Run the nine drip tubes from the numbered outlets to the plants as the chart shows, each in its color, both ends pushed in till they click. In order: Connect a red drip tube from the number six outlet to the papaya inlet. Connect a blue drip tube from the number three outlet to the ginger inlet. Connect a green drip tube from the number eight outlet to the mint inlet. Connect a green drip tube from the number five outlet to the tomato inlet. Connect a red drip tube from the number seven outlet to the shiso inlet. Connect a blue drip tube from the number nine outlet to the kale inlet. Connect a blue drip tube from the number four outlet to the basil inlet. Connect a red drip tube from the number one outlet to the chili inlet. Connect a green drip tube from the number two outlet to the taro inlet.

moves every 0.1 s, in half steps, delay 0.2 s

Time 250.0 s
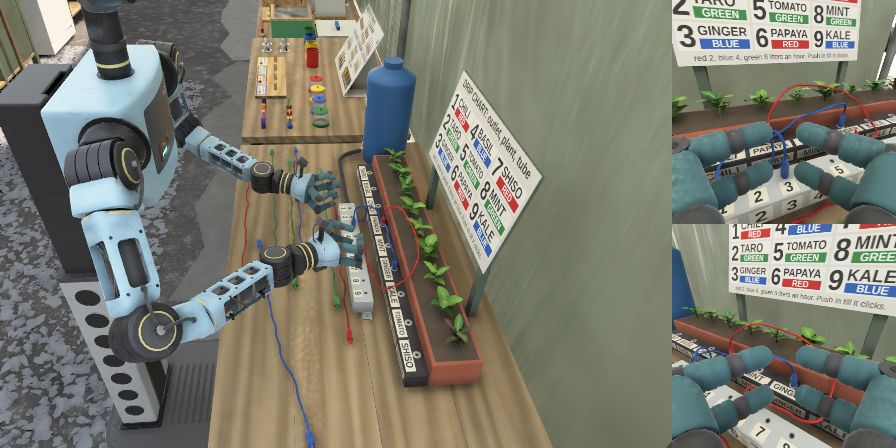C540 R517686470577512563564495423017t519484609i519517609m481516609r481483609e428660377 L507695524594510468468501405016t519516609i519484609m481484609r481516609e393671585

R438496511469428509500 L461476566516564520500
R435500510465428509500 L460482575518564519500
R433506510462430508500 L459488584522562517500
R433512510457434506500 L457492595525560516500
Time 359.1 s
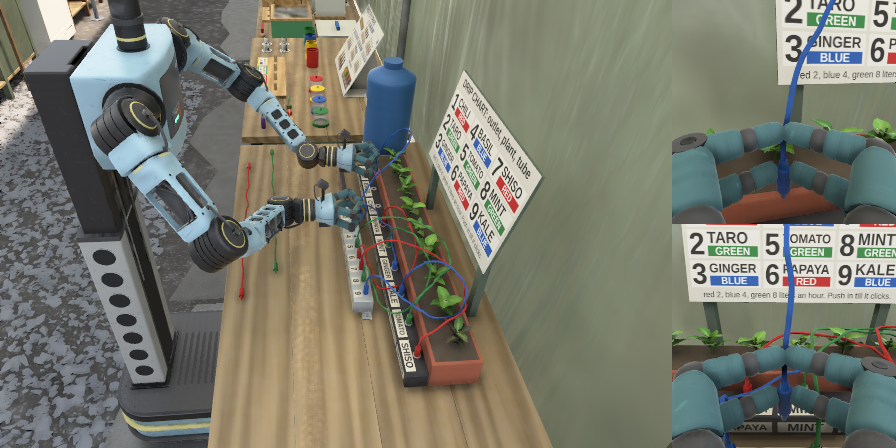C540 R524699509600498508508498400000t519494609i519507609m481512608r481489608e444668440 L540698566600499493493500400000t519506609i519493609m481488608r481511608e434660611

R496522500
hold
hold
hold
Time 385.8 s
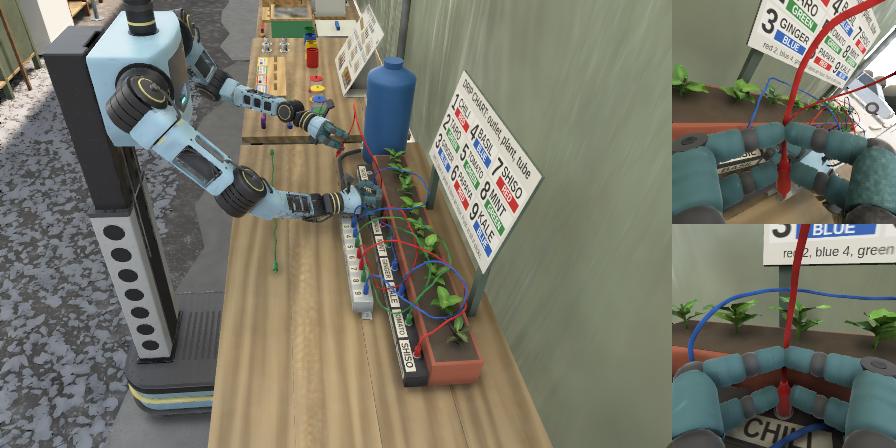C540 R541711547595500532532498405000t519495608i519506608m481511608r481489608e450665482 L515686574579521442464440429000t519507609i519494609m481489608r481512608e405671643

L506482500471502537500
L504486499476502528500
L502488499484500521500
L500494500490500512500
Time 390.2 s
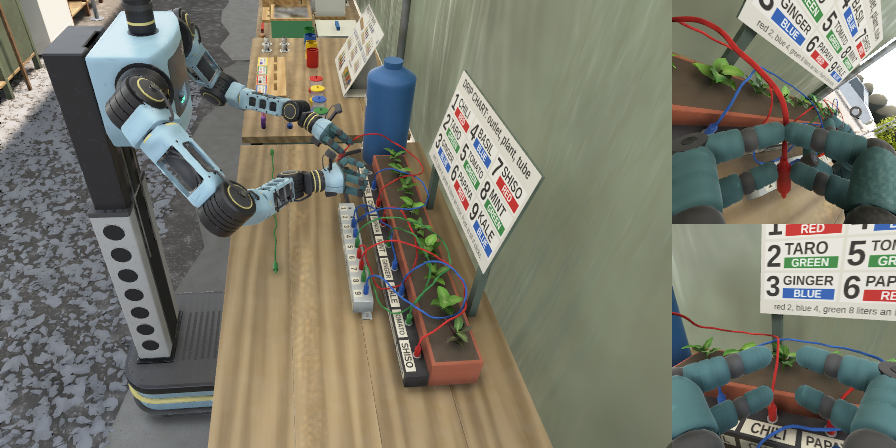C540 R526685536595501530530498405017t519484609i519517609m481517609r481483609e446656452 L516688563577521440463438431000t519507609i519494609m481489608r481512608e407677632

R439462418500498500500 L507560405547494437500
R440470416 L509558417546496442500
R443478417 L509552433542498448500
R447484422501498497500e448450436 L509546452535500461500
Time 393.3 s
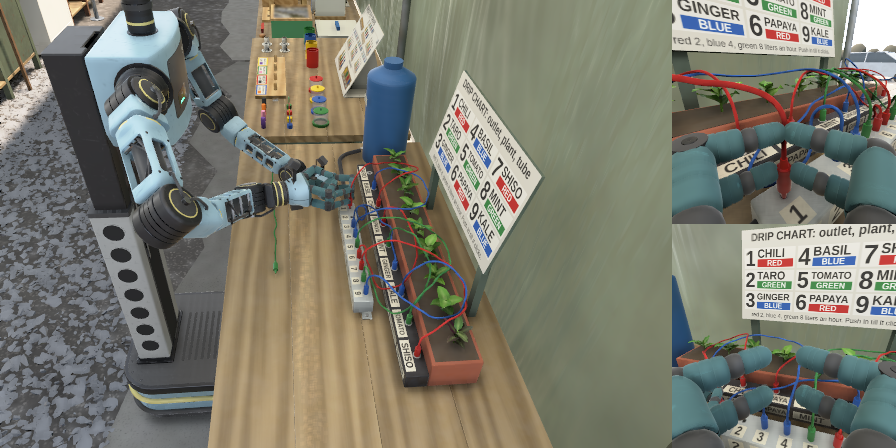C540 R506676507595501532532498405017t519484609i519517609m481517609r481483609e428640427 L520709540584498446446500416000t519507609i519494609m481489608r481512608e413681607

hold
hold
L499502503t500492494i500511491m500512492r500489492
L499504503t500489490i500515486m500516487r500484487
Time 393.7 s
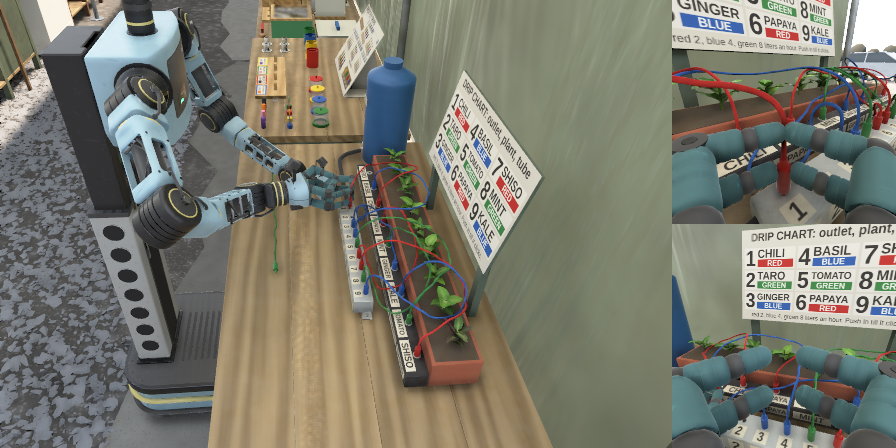C540 R506676507595501532532498405017t519484609i519517609m481517609r481483609e428640427 L520709540584498446446500416000t519507609i519494609m481489608r481512608e413681607

L499506503
L499508503i500515486
L499510503
L499512503
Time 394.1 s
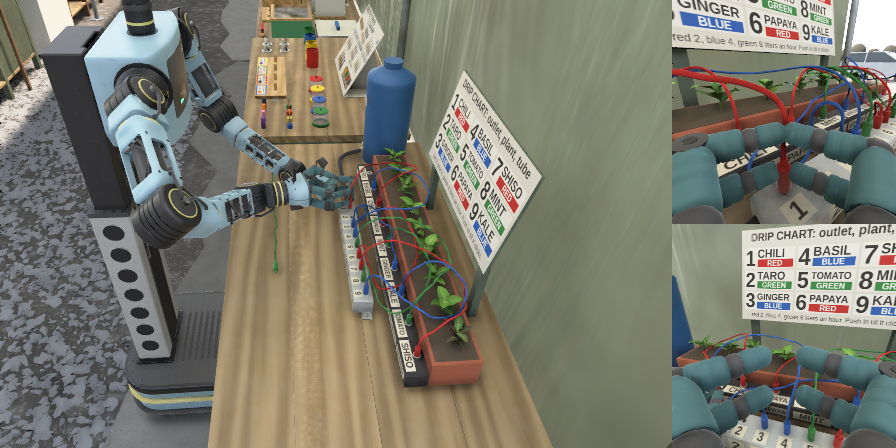C540 R506676507595501532532498405017t519484609i519517609m481517609r481483609e428640427 L520710540584498446446500416000t519506608i519494608m481489608r481511608e413681607

L499516503
L499518503
L497516503
hold
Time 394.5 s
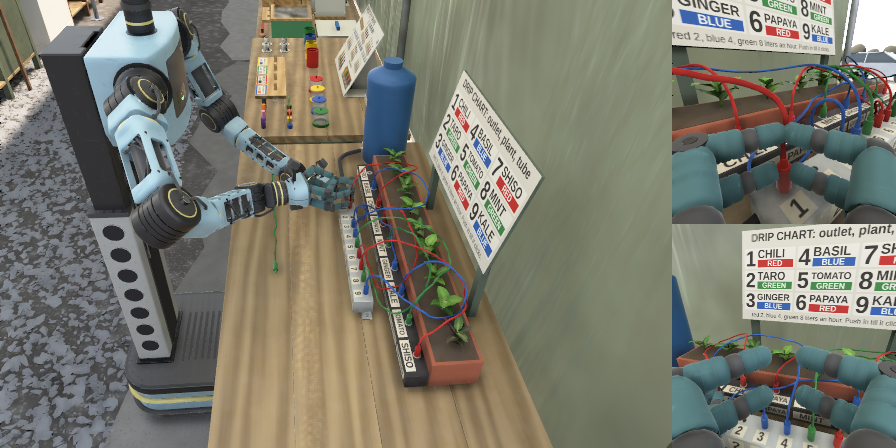C540 R506676507595501532532498405017t519484609i519517609m481517609r481483609e428640427 L520711540584498446446500416000t519506608i519494608m481489608r481511608e414681606

hold
hold
L497502503
L497496503
hold
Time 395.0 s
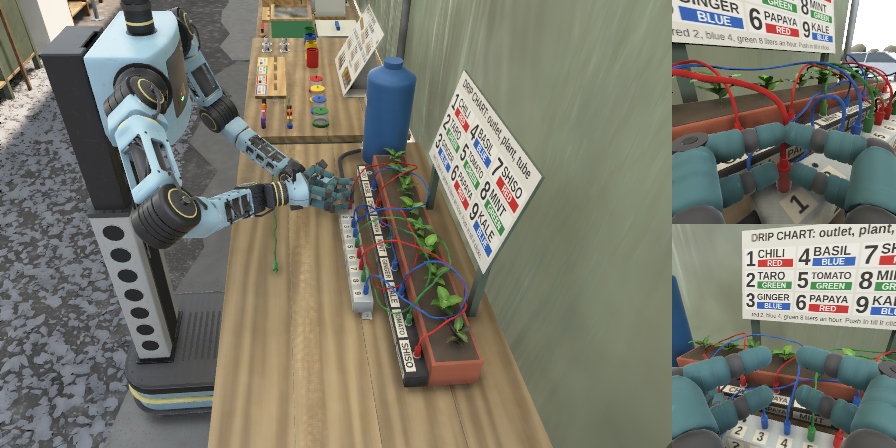C540 R506676507595501532532498405017t519484609i519517609m481517609r481483609e428640427 L520712540584498446446500416000t519506608i519494608m481489608r481511608e414681606

L497496503
hold
hold
hold
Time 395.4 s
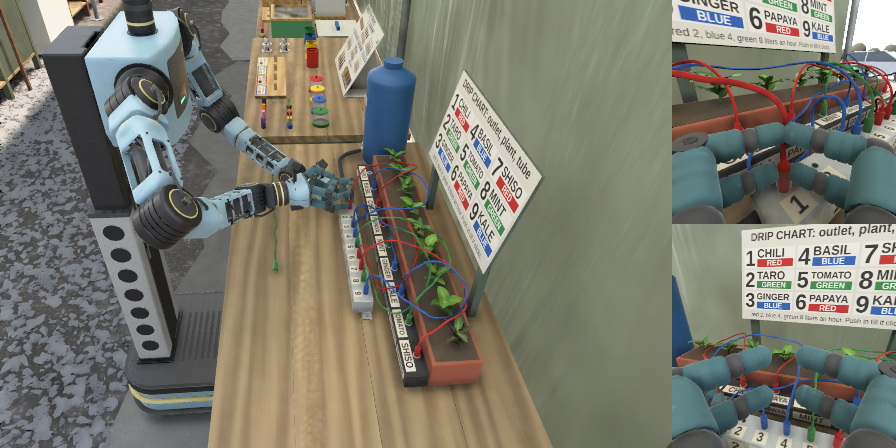C540 R507676507595501532532498405017t519484609i519517609m481517609r481483609e428640427 L520711540584498446446500416000t519506608i519494608m481489608r481511608e414681606

Lt500491493i500513489m500514489r500486489
Lt500499497i500504495m500506495r500494495
Lt500508500i500493500m500497500r500503500
Lt500510501i500488501m500493501r500506501
Lt500511502i500487502m500493501r500506501
Lt500506501r500505501
Lt500502500i500497500m500498500r500502500
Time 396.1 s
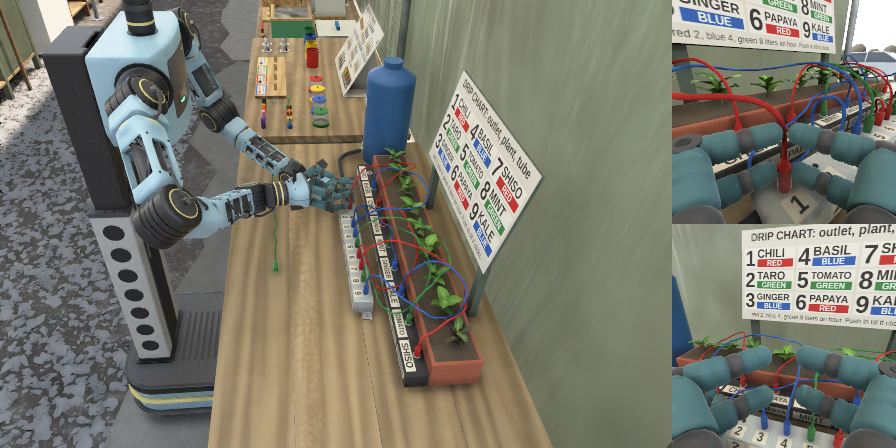C540 R506676507595501532532498405017t519484609i519517609m481517609r481483609e428640427 L520711540584498446446500416007t519512608i519489608m481486608r481514608e413681606

hold
L493496505i500501500
L483494511
L474482516
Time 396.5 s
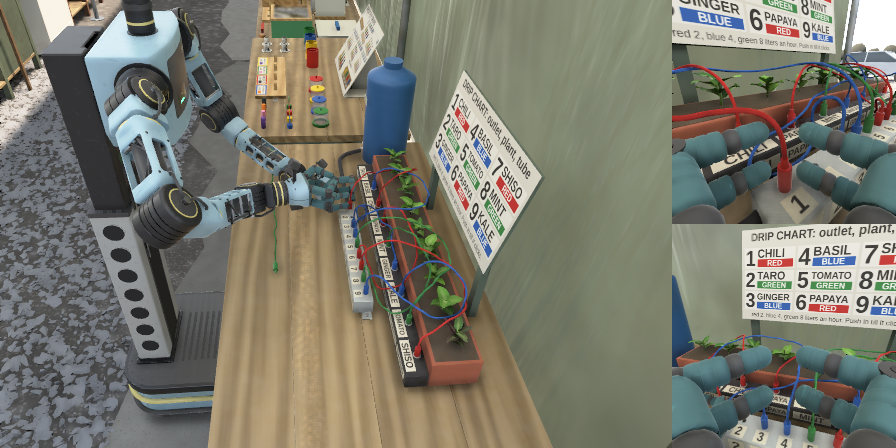C540 R506676507595501532532498405017t519484609i519517609m481517609r481483609e428640427 L520711540584498446446500416020t519518609i519481609m481482609r481518609e413681607

L470466518
R497498503 L474460516
Re483518500
Re470530501
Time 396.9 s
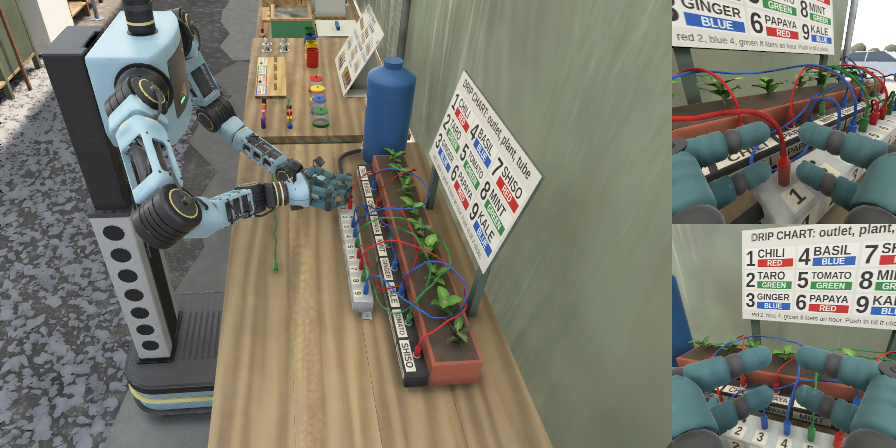C540 R506676507595501533533498405017t519484609i519517609m481517609r481483609e428640427 L517708542584499446446500416020t519518609i519482609m481482609r481518609e408682610

Re460538500 L495492504
Re456540504
R496498501499500498500e455542504
Re452544508
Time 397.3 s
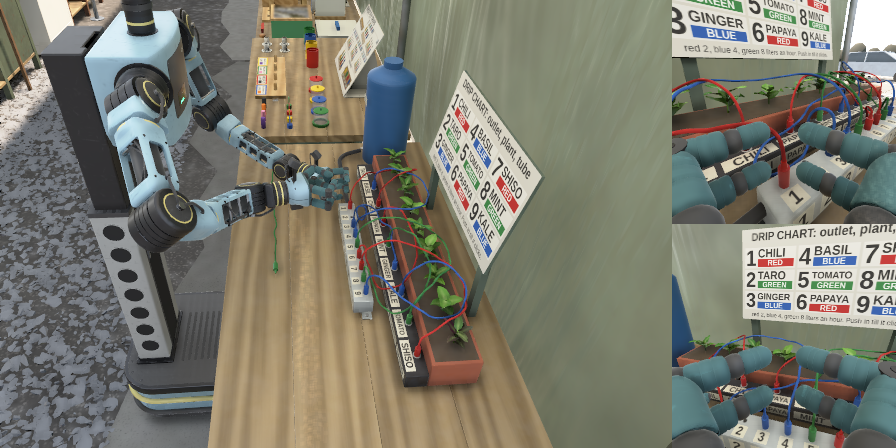C540 R506676508595501533533499405017t519484609i519517609m481517609r481483609e423645427 L515706543584498446446500416020t519518609i519482609m481482609r481518609e407683611

Re447548512
Re442552517
R495498498e442548517 L494496502i500501500m500501500r500499500
R486498497e453530511 L485484501t500498499i500504498m500504498r500496498
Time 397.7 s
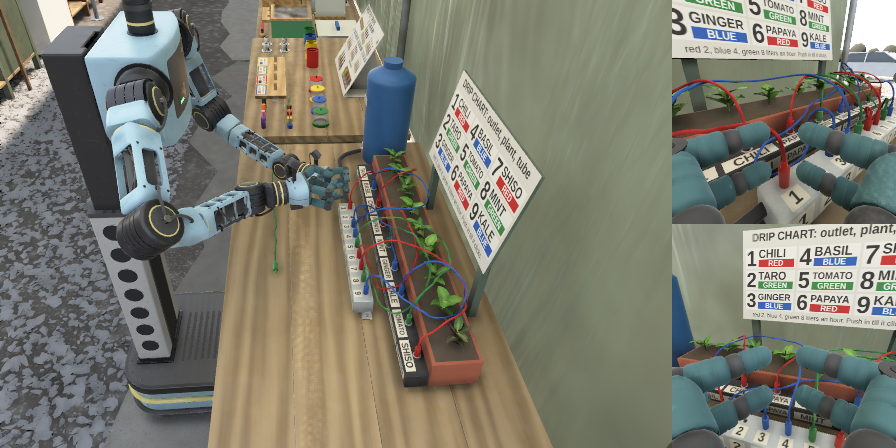C540 R506676508594501533533498406017t519484609i519517609m481517609r481483609e415652429 L515705543584498446446500416020t519518609i519482609m481482609r481518609e407683611

R475496497498498501500 L473470502503500501500t500499500i500501500m500501500r500499500
R465496498497488508500 L463460503505498502500t500498499i500503499m500503499r500497499
R461496500491474516500 L456454508510494505500t500500501i500499501m500499501r500501501
R462500502486458525500 L452454514515492507500
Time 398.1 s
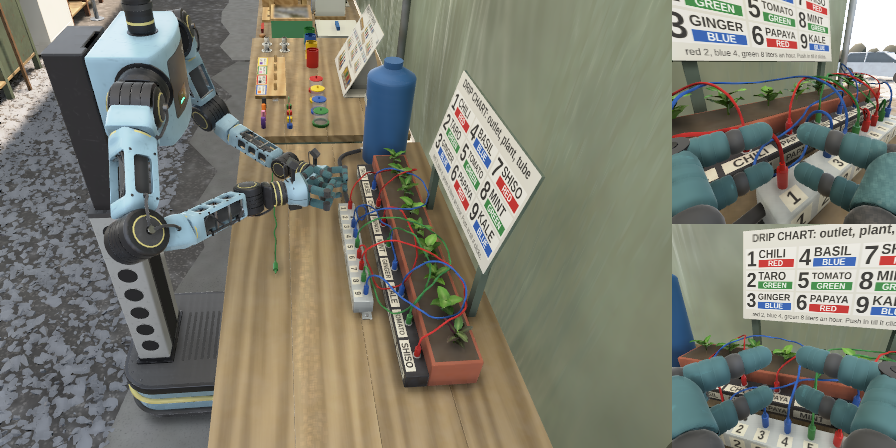C540 R504676507594501533533498406017t519484609i519517609m481517609r481483609e409653429 L513703543584499446446500416016t519517609i519484608m481484608r481516608e403683612

R464504501482448530500 L450456521520490507500m500499501
R464506501479440534500 L451460529523488510500
R466508500477440534500 L453464535521490511500
R470506501477448530500 L460472535519492512500
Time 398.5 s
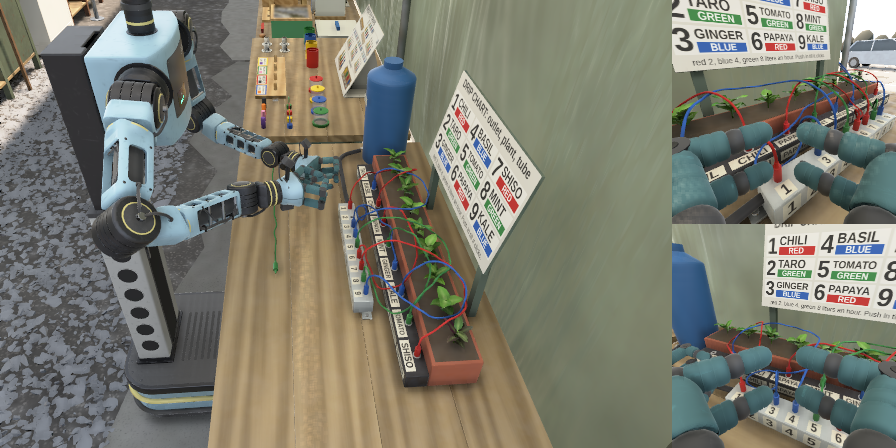C540 R499676507585515551552497415017t519484609i519517609m481517609r481483609e411637421 L506696545586507450449505414017t519517609i519484609m481484609r481516609e390685610

R475506501481456522500 L466480530514494510500
R481504505487468516500e494488496 L475486524512496508500
R487506501489478511500e480516499 L483490517e481496496
R492506497492488507500e473532502 L488492513506498504500e491500504
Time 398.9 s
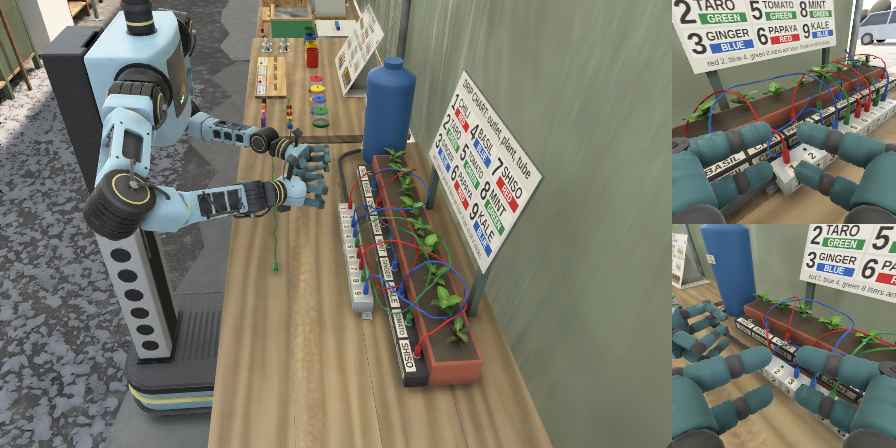C540 R494677508566531568572498431017t519484609i519517609m481517609r481483609e412627419 L500693549587516454452511413017t519517609i519483609m481483609r481517609e383685608

R493504494493492505500 L490496508
R494502496494494502500 L492496507
R495500498496494501500 L494498507503500501500
R496500501496494501500 L494498507
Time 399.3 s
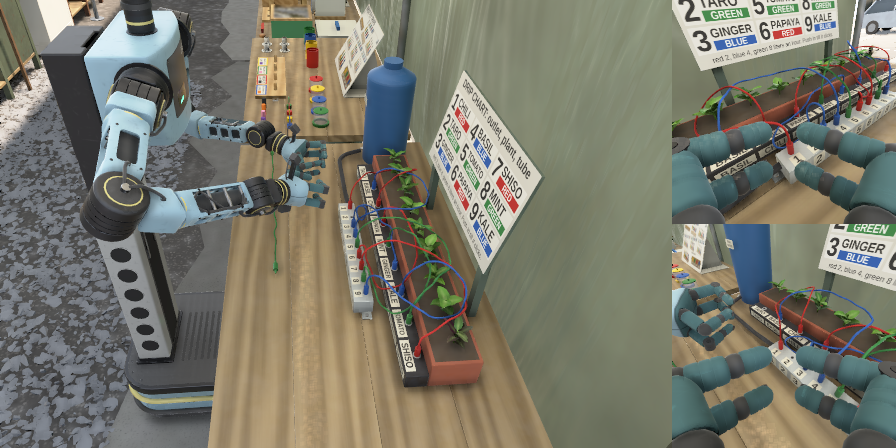C540 R493679508557538573579498439017t519484609i519517609m481517609r481483609e409631419 L498692552587520456453513413017t519517609i519483609m481483609r481517609e381684608

R496500501 L494498507
R496500501497496503500 L494498507501500502500
R494500502497496503500 L494496507501500502500
R494500502497494503500 L492496507503500503500
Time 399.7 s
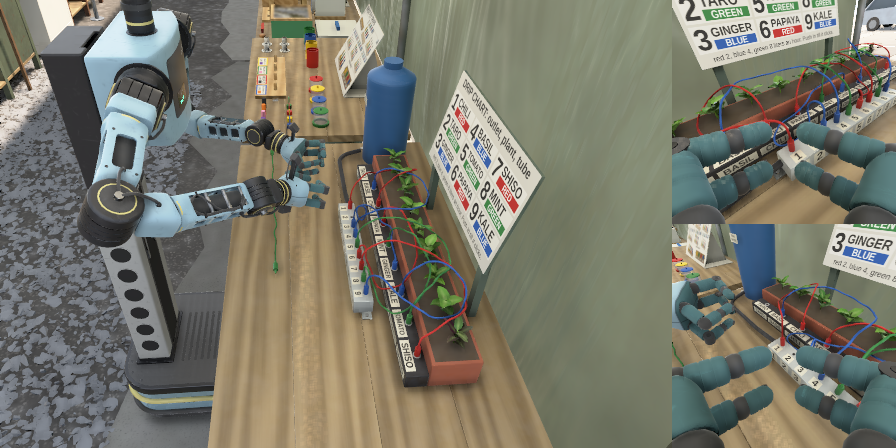C540 R492679507555540574581498441017t519484609i519517609m481517609r481483609e407633420 L498692552587521456453514413017t519517609i519483609m481483609r481517609e380684609

R494500502494492502500 L491496510
R492502501493488503500 L488496513506500504500
R489506500489482506500 L484496519507500506500
R482512498480470510500 L472494534513502512500
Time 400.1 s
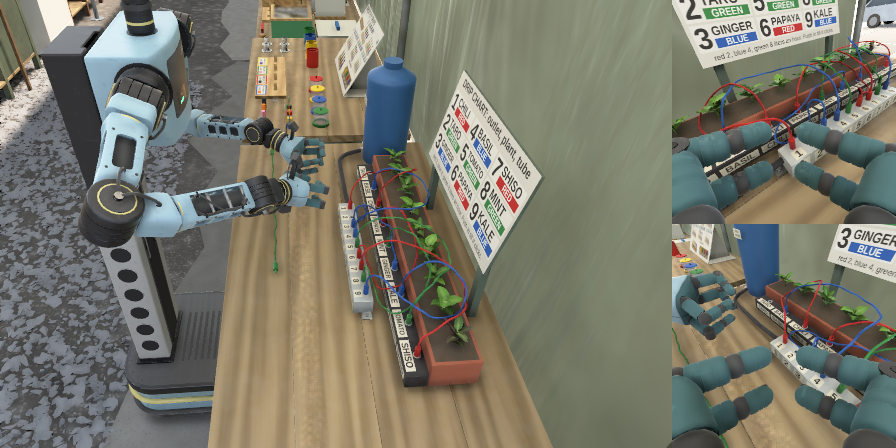C540 R492679507552542574582498443017t519484609i519517609m481517609r481483609e407633420 L497691553587523456453514413017t519517609i519483609m481483609r481517609e380684609

R475516497471458513500 L461492549517506517500
R470524494459450516500 L451494568524510523500
R465528492451446517500 L444498579528516528500
R464534490445446514500 L437504588531520531500
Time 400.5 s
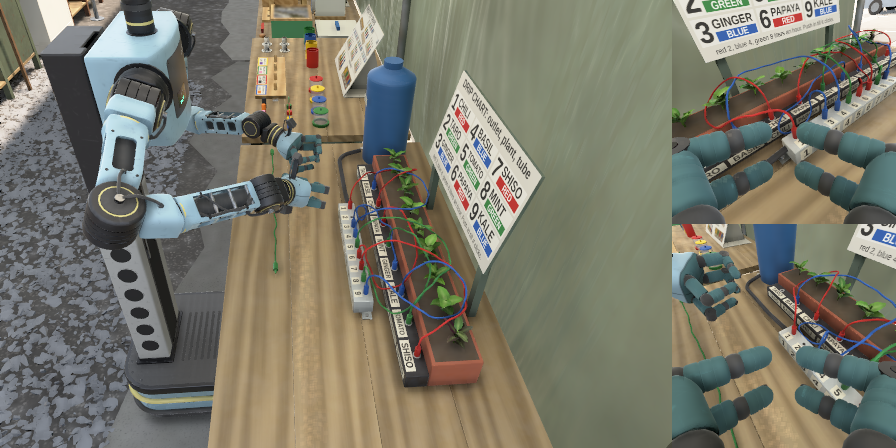C540 R489682507537553576591497458017t519484609i519517609m481517609r481483609e410635421 L493691558585532457450517415017t519517609i519483609m481483609r481517609e377683616

R461540487441448514500 L435508595534526534500
R459546483436452511500 L431516601537532535500
R459550481433456508500 L428522609539536536500
R455556478429460505500 L422530617543540539500
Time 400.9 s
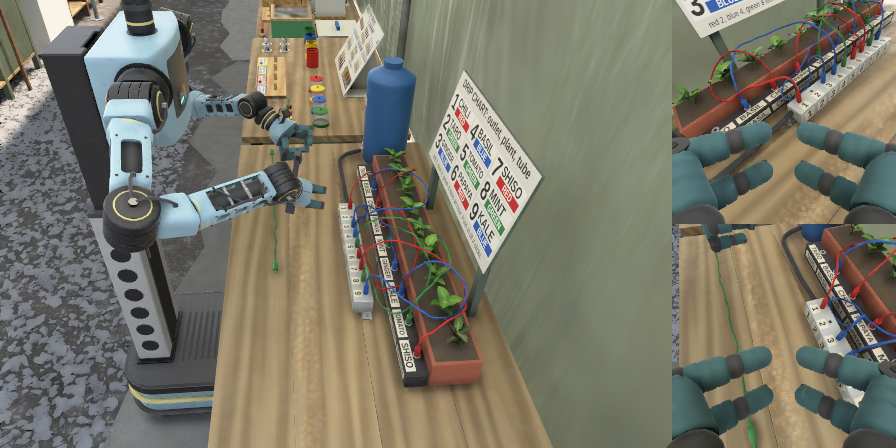C540 R483688505512574566599496486017t519484609i519517609m481517609r481483609e417640424 L483692572573552455439521424017t519517609i519483609m481483609r481517609e377676635

R452562475428466502500 L419538625545544541500
R451568473432472500500 L416548628548546542500
R451572472435478499500 L417556630549546544500
R451576472444484498500 L418564629550546543500
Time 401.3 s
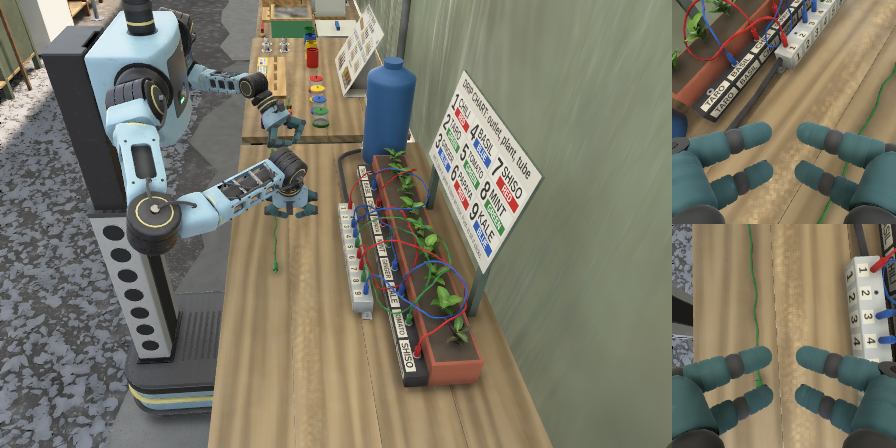C540 R477696502499591540600498506017t519484609i519517609m481517609r481483609e422645427 L473696587555571456423522440017t519517609i519483609m481483609r481517609e378664652

R453578473454490498500 L423572625552544542500
R461580476467498498500 L432578615553540540500
R467578480478502498500 L444580600552534536500
R477572485488504496500 L459574578546528532500
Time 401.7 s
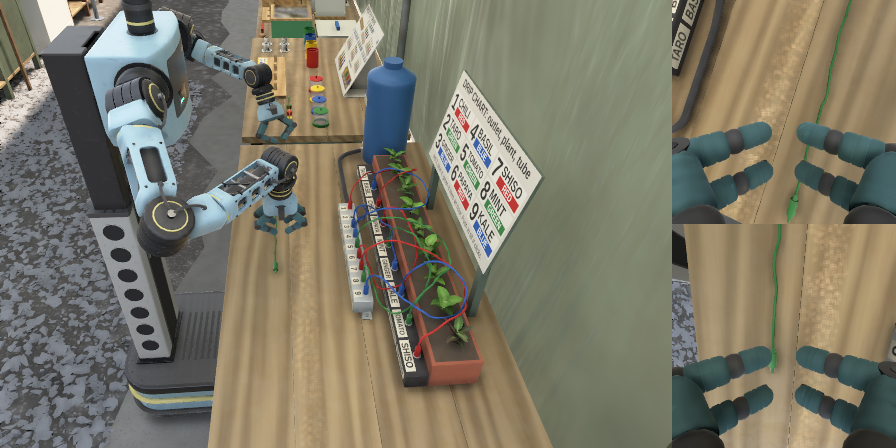C540 R470708497497599510599501516017t519484609i519517609m481517609r481483609e424650431 L460706606528590467407516466017t519517609i519483609m481483609r481517609e380647665

R488562490494506496500 L474566555540524526500
R495550493 L487554533531518520500
R499536496501504497500 L494540517525514514500
R499522498 L498524507516508509500
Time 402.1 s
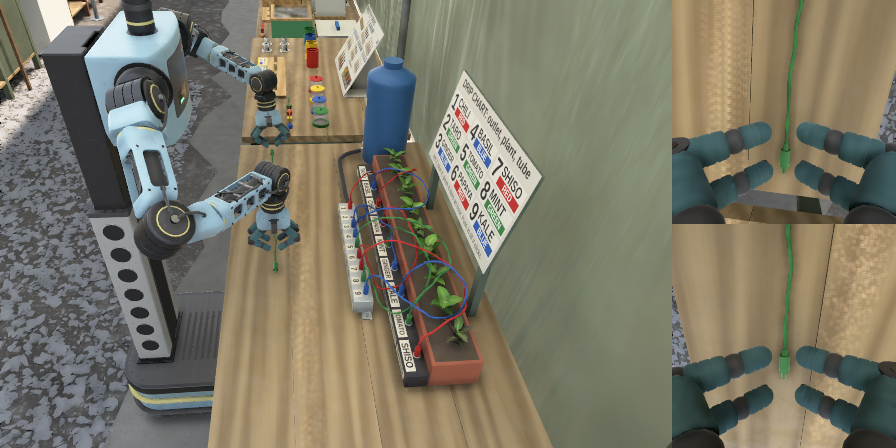C540 R466720494499600501599501514017t519484609i519517609m481517609r481483609e422654432 L452720621506599490401504486017t519517609i519483609m481483609r481517609e385648664

hold
hold
hold
hold
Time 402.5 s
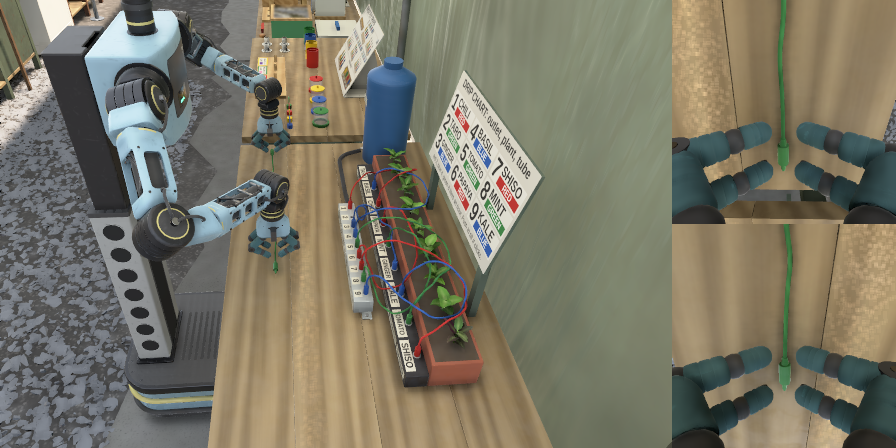C540 R466724494500600501599500513017t519484609i519517609m481517609r481483609e422654433 L452724623500600498400500491017t519517609i519483609m481483609r481517609e387652662

hold
hold
R499500498 L499500498
hold
hold
R499498498
hold
R500498500
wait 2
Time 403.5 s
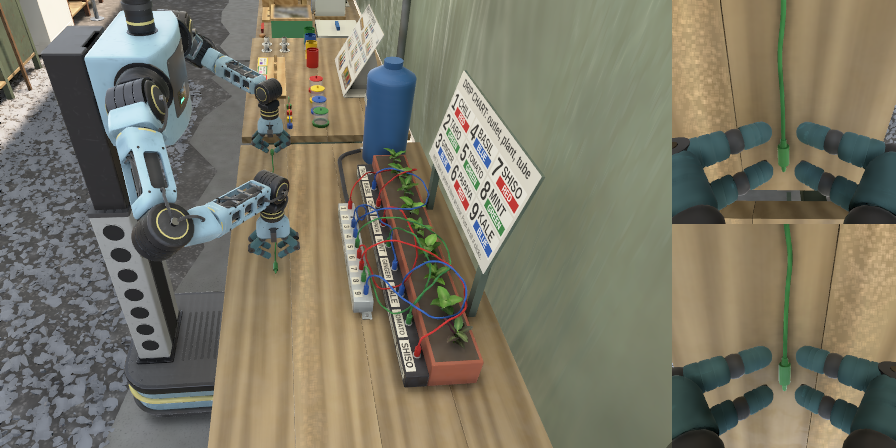C540 R466724493500600501599500513017t519484609i519517609m481517609r481483609e422654432 L452724623500600499400500491017t519517609i519483609m481483609r481517609e388653662

R498516501500502500500 L499514503
R499536503500504500500 L498536507500498500500
R499548503 L499548509
R499548503 L498548507
R498538501 L497538503
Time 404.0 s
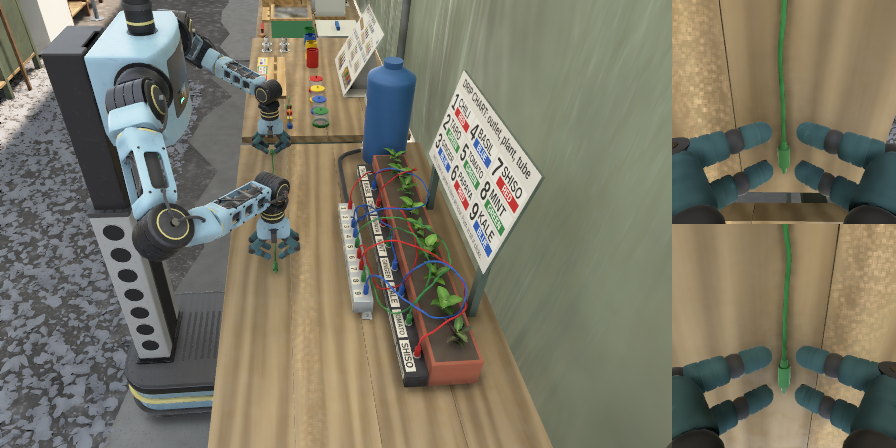C540 R466727494499600501599500512017t519484609i519517609m481517609r481483609e422656434 L452727623500600498400500490017t519517609i519483609m481483609r481517609e387654661

R498526501t500502500i500498500m500498500r500502500 L498526501t500497500i500502500m500502500r500498500
R498516501t500505500i500495500m500495500r500505500 L498516501t500495500i500505500m500505500r500495500
Rt500505500 Lt500495500m500505500
R497506499t500505500i500495500m500495500r500505500 Lt500495500i500505500m500505500r500495500
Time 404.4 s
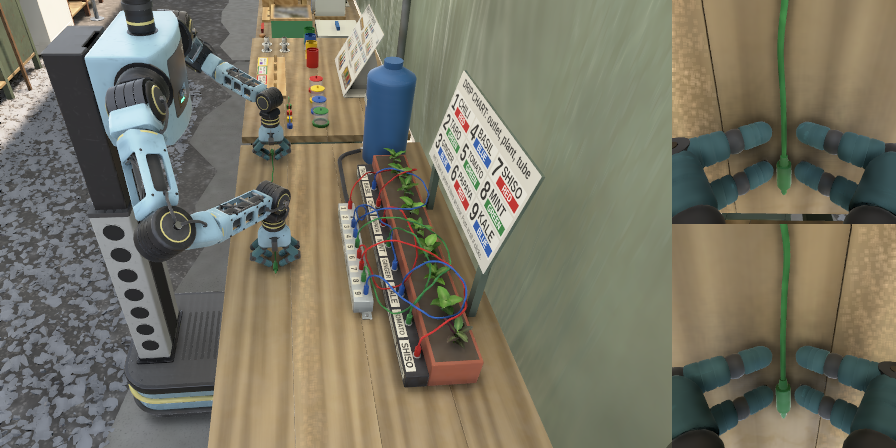C540 R467733494500600501599500511015t519485609i519516609m481516609r481484609e421658435 L452733624500600498401500490015t519515609i519484609m481484609r481516609e387656660

Rt500505500i500495500m500501500r500499500 Lt500495500i500505500m500499500r500501500
Rt500505500i500495500 Lt500495500i500505500
Rt500505500i500495500 Lt500495500i500505500
Rt500505500i500496500m500501501r500499501 L497504499t500495500i500505500
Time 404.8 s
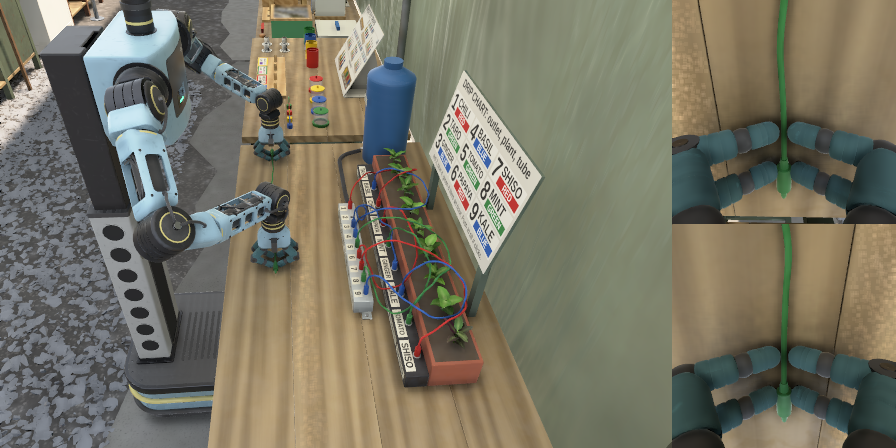C540 R466733494500600501599500511003t519491609i519510609m481513608r481487608e421658435 L452733624500600499401500490004t519509609i519489609m481488609r481513609e387656660

Rt500501500i500499500 Lt500499500i500501500
R499500498t500502499i500496498m500496499r500504499 L497498499t500498498i500504498m500504499r500496499
R499492498t500504496i500493495m500493496r500507496 L497490499t500496496i500507495m500507496r500493496
R499472498t500505496i500491494m500492495r500508495 L497472499t500495496i500509494m500508495r500492495
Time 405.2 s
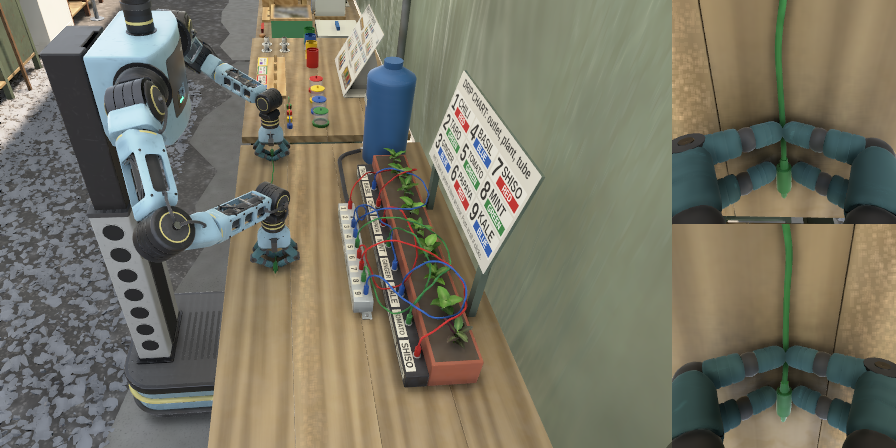C540 R466733494500600502599500511000t519494609i519509609m481514608r481486608e421658435 L452733624501600498401500490000t519506609i519491609m481486609r481514608e387656660

R497450499 L497450499
R496448500m500493496r500507496 L498448501m500507496r500493496
hold
hold
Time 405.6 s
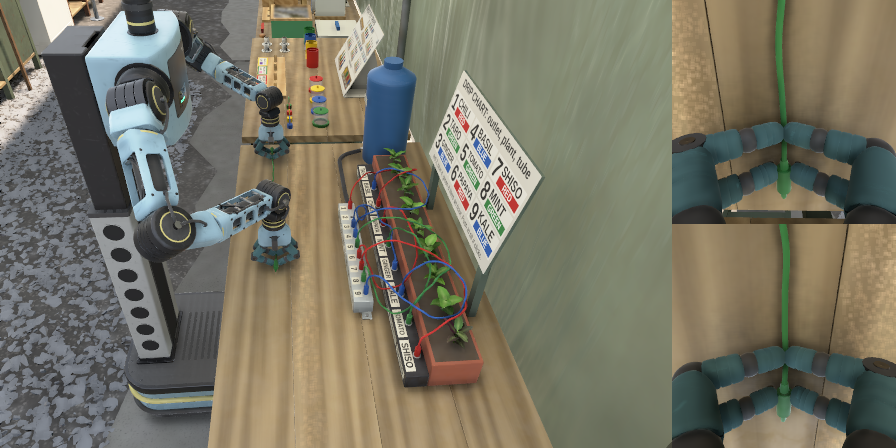C540 R467729494500600501599500511000t519494609i519508609m481512608r481488608e421656434 L452729624500600499401500490000t519506609i519493609m481488608r481512608e387654662

R500494500
hold
L497498499
hold
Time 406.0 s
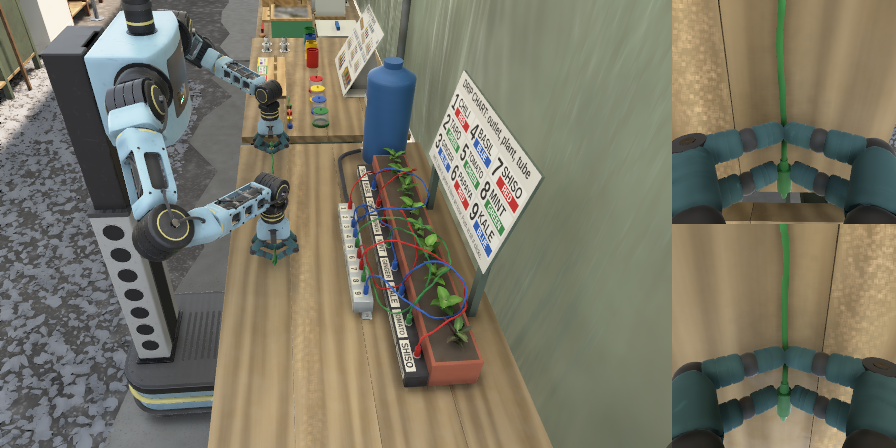C540 R466726494500600501599500511000t519494609i519508609m481512608r481488608e422655433 L452726624500600499401500490000t519506609i519493609m481488608r481512608e387653662

hold
hold
R499480503510500498500 L500482496498496501500
R500458506519500499500 L502460493494492500500
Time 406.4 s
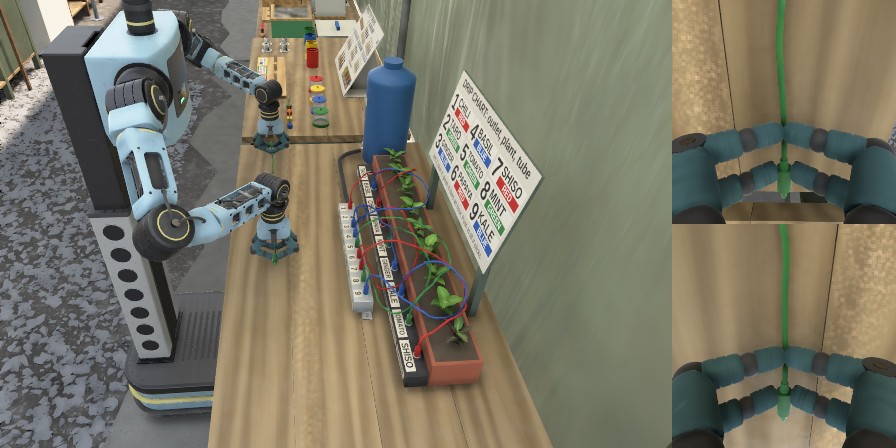C540 R466726494500600501599500511000t519494609i519508609m481512608r481488608e422655433 L452725624500600499401500490000t519506609i519493609m481488608r481512608e387653662

R502426512533502498500 L508430486489488500500
R506402517544502498500 L512406481487484501500
R513378523557504498500 L521386475483480500500
R521364528566506499500 L528372472481476501500
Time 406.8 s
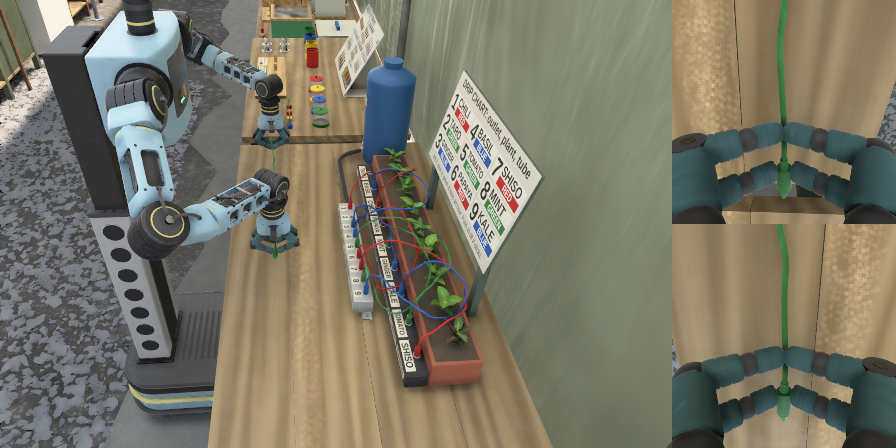C540 R467717496501599515599498511000t519494609i519508609m481512608r481488608e420649429 L453717622500600494401500485000t519506609i519493609m481488608r481512608e388650664

R531358531571508501500 L537366469479474501500
R540356532572510503500 L546366468479472501500t500495496
R549358535574514502500 L557368464477472502500
R558358536575518501500 L567370462475470501500
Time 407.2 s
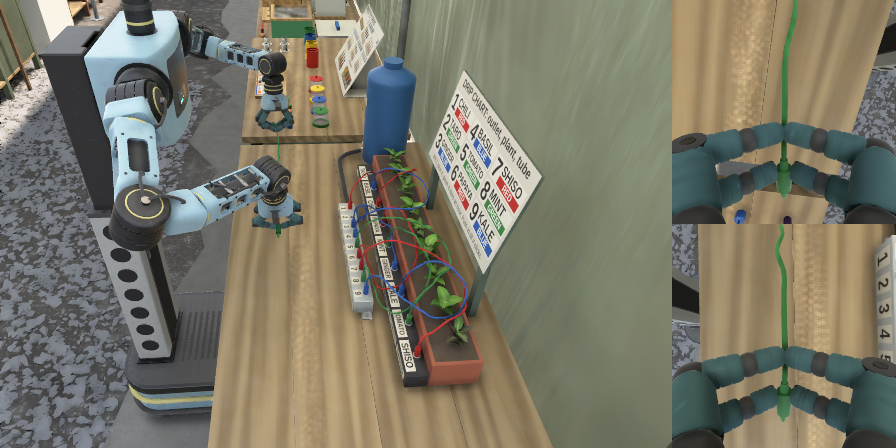C540 R471696501502588547600495506000t519494609i519507609m481512608r481488608e417635422 L458697617502599485404497472000t519506609i519493609m481488608r481512608e392648665

R567362537577524501500 L575374461473470502500e589508481
R575368536578528503500 L583378458472470500500e595490485
R582378537575532501500 L589384458472470500500e599480484
R587386538574536502500e506546511 L597392457470472499500e599486473
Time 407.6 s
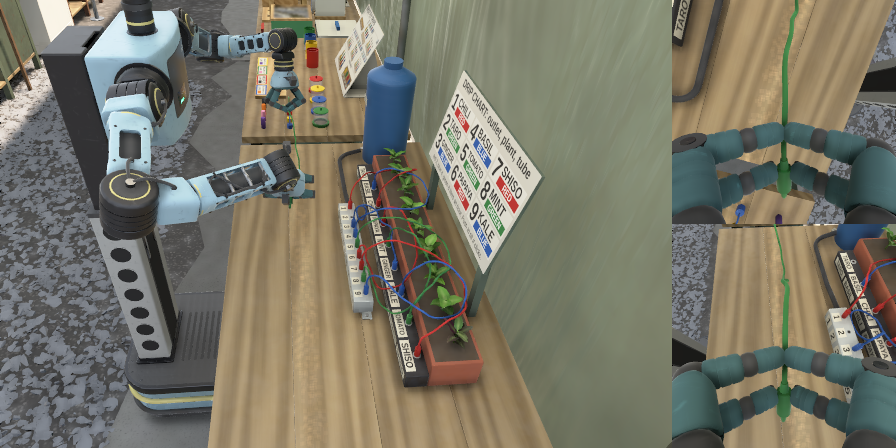C540 R480675507507564576600496494000t519494609i519507608m481512608r481488608e415628420 L469678611504596472410492458000t519506609i519493608m481488608r481512608e404650662

R589398537571540501500 L601402455468472499500
R589408537569546502500 L605412454465474498500
R591422536566550501500 L606424453463474497500
R590434539564554499500 L609434455462474495500
